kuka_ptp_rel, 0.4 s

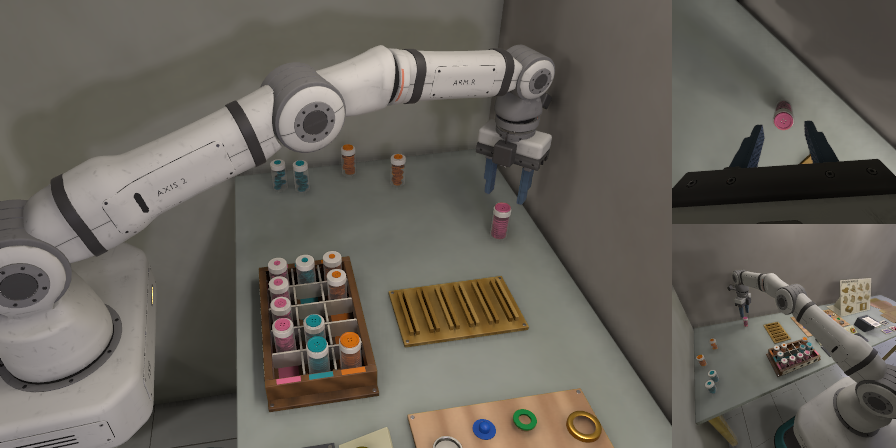R joints -12 69 32 0 79 -29, 803 155 96, 0 0 -100, 65 -76 0, 50. Torso joints 464. Base. Camera 347 -622 704, 14 78 -61, 97 -22 -5

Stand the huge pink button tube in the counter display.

PTP_REL {A1 0.00, A2 0.65, A3 0.33, A4 0.00, A5 -0.96, A6 0.00}
